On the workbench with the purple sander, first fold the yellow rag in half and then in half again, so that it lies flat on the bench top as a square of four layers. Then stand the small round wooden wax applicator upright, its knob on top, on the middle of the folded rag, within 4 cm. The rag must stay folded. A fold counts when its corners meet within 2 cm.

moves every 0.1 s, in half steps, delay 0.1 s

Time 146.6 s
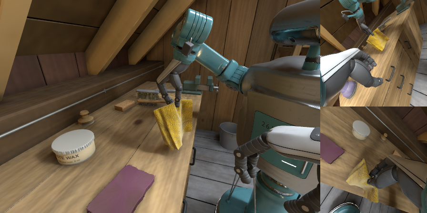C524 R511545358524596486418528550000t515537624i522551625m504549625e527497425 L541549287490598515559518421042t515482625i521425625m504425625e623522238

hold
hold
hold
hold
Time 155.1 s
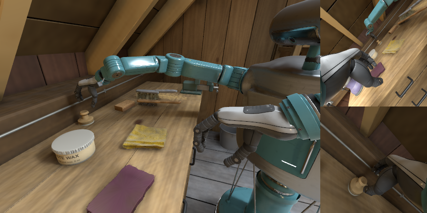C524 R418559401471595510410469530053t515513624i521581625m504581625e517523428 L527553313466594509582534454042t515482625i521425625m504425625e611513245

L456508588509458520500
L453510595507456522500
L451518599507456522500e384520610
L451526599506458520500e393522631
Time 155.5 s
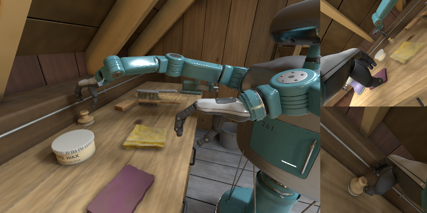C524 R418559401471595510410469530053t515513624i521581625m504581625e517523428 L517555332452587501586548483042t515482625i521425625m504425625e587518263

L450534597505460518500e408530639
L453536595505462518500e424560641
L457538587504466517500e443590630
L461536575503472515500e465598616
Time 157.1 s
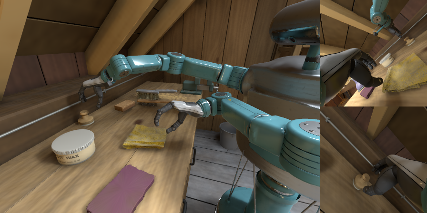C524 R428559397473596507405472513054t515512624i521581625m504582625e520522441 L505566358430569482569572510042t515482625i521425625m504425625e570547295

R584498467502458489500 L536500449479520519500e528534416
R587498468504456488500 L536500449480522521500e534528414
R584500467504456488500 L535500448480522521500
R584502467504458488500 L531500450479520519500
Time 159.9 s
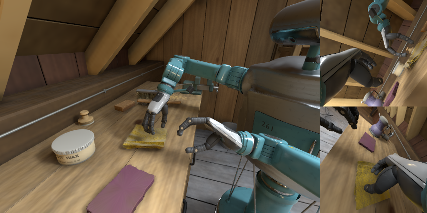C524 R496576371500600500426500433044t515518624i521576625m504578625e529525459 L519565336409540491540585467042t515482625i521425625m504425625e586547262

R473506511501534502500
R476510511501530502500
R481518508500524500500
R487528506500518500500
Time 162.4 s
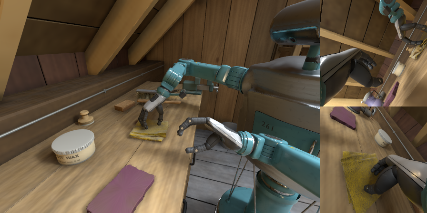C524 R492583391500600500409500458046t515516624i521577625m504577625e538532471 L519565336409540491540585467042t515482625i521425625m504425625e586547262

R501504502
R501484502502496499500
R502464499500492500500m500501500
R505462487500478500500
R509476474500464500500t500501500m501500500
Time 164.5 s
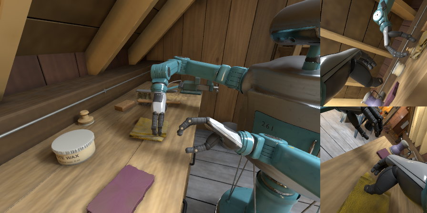C524 R500576371500600501481501402045t515517624i521577625m504577625e530528461 L519565336409540491540585467042t515482625i521425625m504425625e586547262

R500514500i500495500m500495500
R500512500t500504500i500495500m500495500
R500512500t500504500i500495500m500495500
R500512500t500504500
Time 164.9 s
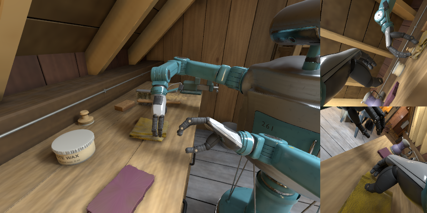C524 R500579371500600501481501402033t515522624i521570625m504570625e530529461 L519565336409540491540585467042t515482625i521425625m504425625e586547262

R500514500t500501500i500499500m500499500e501496502
R501514502t501507499i500495499m500498499
R500512500t500501500i500499500m500499500
R498512501t500505499i500496499m500498499
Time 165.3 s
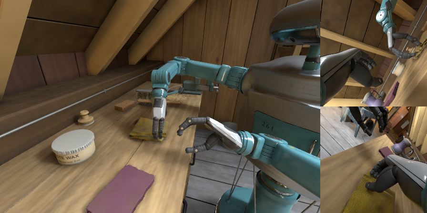C524 R500582371500600501481501402025t515527624i521566625m504568625e530529461 L519565336409540491540585467042t515482625i521425625m504425625e586547262

Rt500498500i500502500m500501500
R500502500
Ri500503501
hold
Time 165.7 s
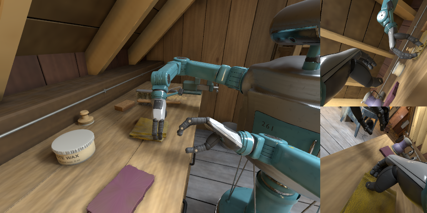C524 R500583371500600501481501402028t515525624i521568626m504568625e530529461 L519565336409540491540585467042t515482625i521425625m504425625e586547262

hold
Rt500502501i500497500m500498501
R501500497t500504501i500494500m500496501
Rt500504500m500495500
R498500497t500506500i500494500m500494500
Rt500505500i500494500m500494500
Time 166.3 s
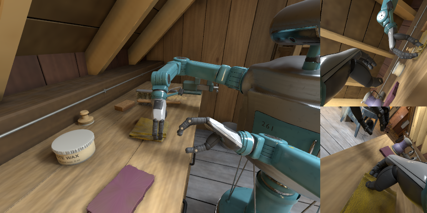C524 R500583371500600501481501402020t515529625i521563626m504564625e529529460 L519565336409540491540585467042t515482625i521425625m504425625e586547262

R501500497t500505500i500494500m500495500
R501502497t500505500i500494500m500494500
R501502497t500505500i500494500m500494500
R499500496t500506500i500493500m500494500
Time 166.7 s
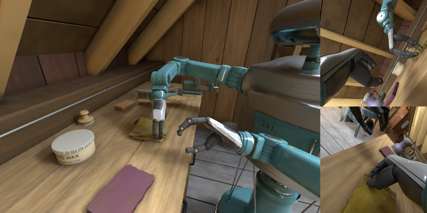C524 R500583370500600501481501402007t515534625i521556626m504557626e529529460 L519565336409540491540585467042t515482625i521425625m504425625e586547262

Rt500506500i500493499m500494500
Rt500507499i500493498m500494499
Rt500508499m500494499
Rt500506499i499496499m500499499
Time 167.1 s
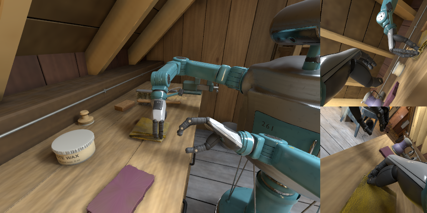C524 R500583369500600501481501402000t515537626i522551626m504550626e529529460 L519565336409540491540585467042t515482625i521425625m504425625e586547262

R500500500t501510497i499494498m500498499
R499492498t501513496i499491497m500497498
R497482495500502500500
R493480490500508500500
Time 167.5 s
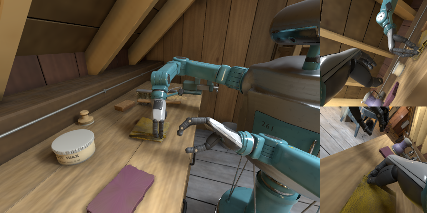C524 R500581369500600501480501402000t515538626i522551626m504549625e529528459 L519565336409540491540585467042t515482625i521425625m504425625e586547262

R493482486500514500500
R493490490
hold
hold
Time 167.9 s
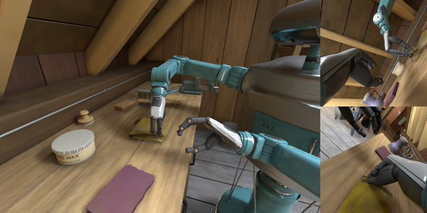C524 R498578367500600501474501403000t515539626i522551626m504549625e528527458 L519565336409540491540585467042t515482625i521425625m504425625e586547262

hold
R498508494509502499500
R496514491516502499500
R495516489519502499500
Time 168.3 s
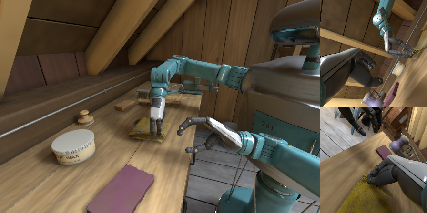C524 R498580366501600507473507404000t515539626i522551626m504549625e526526454 L519565336409540491540585467042t515482625i521425625m504425625e586547262

R496516491516502499500
R497510495509502499500
hold
hold
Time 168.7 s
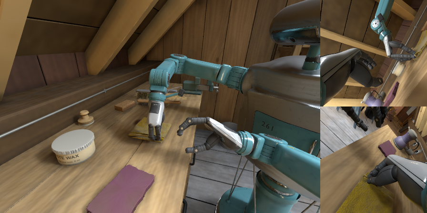C524 R497582365502599514472514405000t515539626i522551626m504549625e524525450 L519565336409540491540585467042t515482625i521425625m504425625e586547262

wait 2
R500500500502500499500t500503498i499501500m500505500
R499500498t500487499i500517501m500515500
Rt500476499i500527500m500525500
Rt500476500i499524500
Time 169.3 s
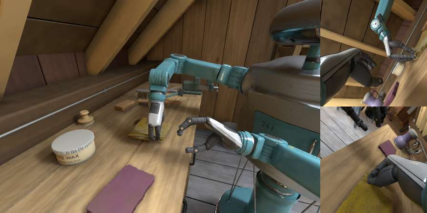C524 R497582365502599515472515405010t515533625i522558627m504559625e523525450 L519565336409540491540585467042t515482625i521425625m504425625e586547262

Ri499516498m500517500
hold
Ri500503499
hold
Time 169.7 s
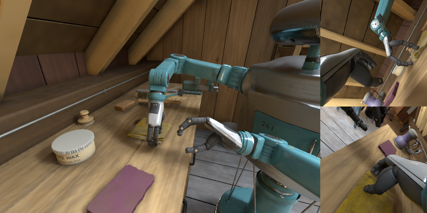C524 R497582365502599515472515405051t515513625i521579625m504580625e523525450 L519565336409540491540585467042t515482625i521425625m504425625e586547262

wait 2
R502500499
R501500497
hold
R499498498
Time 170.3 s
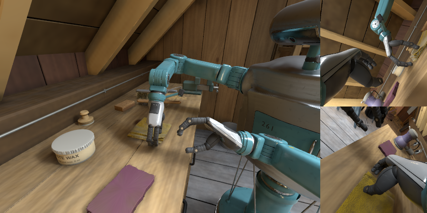C524 R497582365502599515472515405052t515513625i521580625m504580625e523525449 L519565336409540491540585467042t515482625i521425625m504425625e586547262

R498482501
R498464504498502501500
R497458509497514502500e511484517
R495462518493526504500e517482525
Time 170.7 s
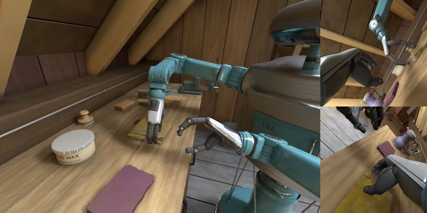C524 R497577365502599514471514405052t515513625i521580625m504580625e524523451 L519565336409540491540585467042t515482625i521425625m504425625e586547262

R492472524492536506500
R493482529492540506500
R493490529492542506500
R492490527490544507500
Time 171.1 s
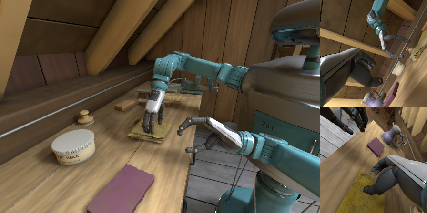C524 R495572370501600508446507416052t515513625i521580625m504580625e529522458 L519565336409540491540585467042t515482625i521425625m504425625e586547262

R494490526490544507500
R495490528490542507500
R495490525492540506500
R494490523492538506500
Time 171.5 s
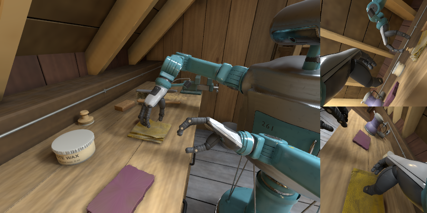C524 R494570376497600501422498437052t515513625i521580625m504580625e532524463 L519565336409540491540585467042t515482625i521425625m504425625e586547262

R495492518493530504500
R497496514495522503500
R498498508498512501500
hold
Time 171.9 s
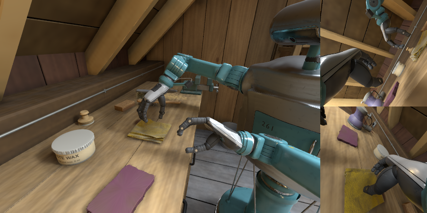C524 R493568380494600497411493454052t515513625i521580625m504580625e533525464 L519565336409540491540585467042t515482625i521425625m504425625e586547262

hold
hold
R504498509502510499500
R506498520502520499500e504490499
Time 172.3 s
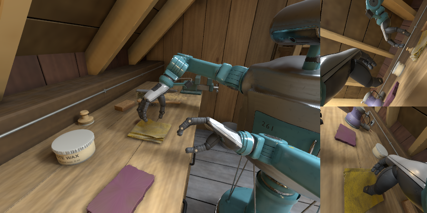C524 R493568381494600498410494457052t515513625i521580625m504580625e533524464 L519565336409540491540585467042t515482625i521425625m504425625e586547262

R507496529501528497500
R510494532501534497500
R509496530501532497500
R507496524501524497500
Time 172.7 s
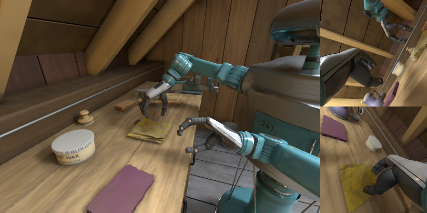C524 R495567387496600499402495479052t515513625i521580625m504580625e535523465 L519565336409540491540585467042t515482625i521425625m504425625e586547262

R505498514501514497500
hold
hold
hold
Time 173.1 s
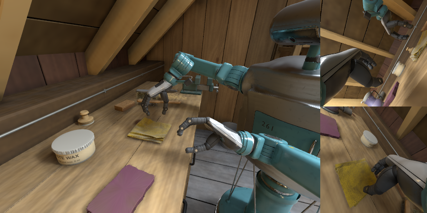C524 R496567389497600499401497485052t515513625i521580625m504580625e535523466 L519565336409540491540585467042t515482625i521425625m504425625e586547262

R503504498500492500500
R509510496499484503500
R514514495498478504500
R515516494498474504500
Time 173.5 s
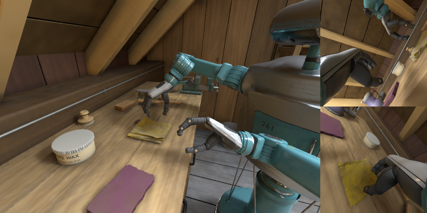C524 R497569388495600498403495475052t515513625i521580625m504580625e536525468 L519565336409540491540585467042t515482625i521425625m504425625e586547262

R520518494498468504500
R522520493498464504500
R522520493497464507500
R522522493497464507500
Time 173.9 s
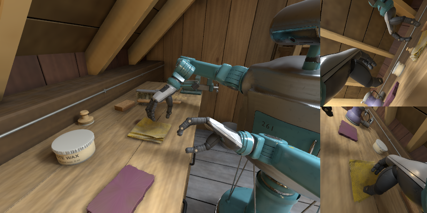C524 R502573386492600495413491452052t515513625i521580625m504580625e541530473 L519565336409540491540585467042t515482625i521425625m504425625e586547262

R522520493496466505500
R520520494498468504500
R515526494498474504500
R509534496498482501500
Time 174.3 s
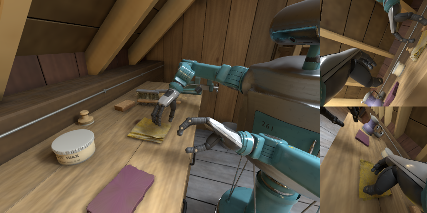C524 R506578385490599492427487433052t515513625i521580625m504580625e545534477 L519565336409540491540585467042t515482625i521425625m504425625e586547262

R506534498498490501500
R503528501
R500516500
hold
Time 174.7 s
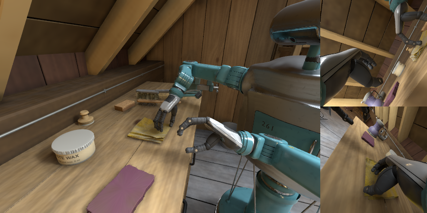C524 R507582384489599491430486430052t514513625i521580625m504580625e546536477 L519564336409540491540585467042t515482625i521425625m504425625e586547262

L498502501
Rt502501500
hold
R498508504
R497506507t502501500
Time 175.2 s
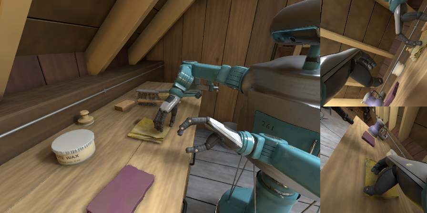C524 R506582384490599491430487430052t514513624i521580625m504580625e546536477 L519565336409540491540585467042t515482625i521425625m504425625e586547262

R498506508
R498506508t501500500
R498504508t500499500
R497504509t499498500
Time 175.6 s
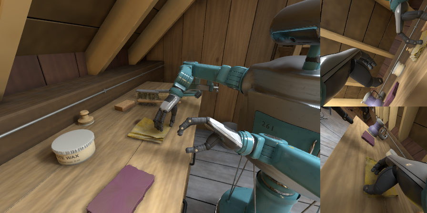C524 R506582386490599491430486430049t517516624i521580625m504580625e547536478 L519565336409540491540585467042t515482625i521425625m504425625e586547262

Rt499497500
Rt498496500
hold
hold
Rt498496501 L490502507503500493500
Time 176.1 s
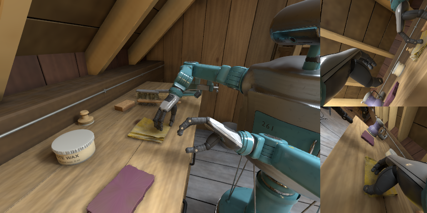C524 R506582386490599490430486430050t516515624i521580625m504580625e548537479 L519565336409540491540585467042t515482625i521425625m504425625e586547262

Rt498496501 L481506515505502487500
Rt498495501 L475508524507502481500
Rt498495500 L471508529509502477500e481486522
L465508531511502471500
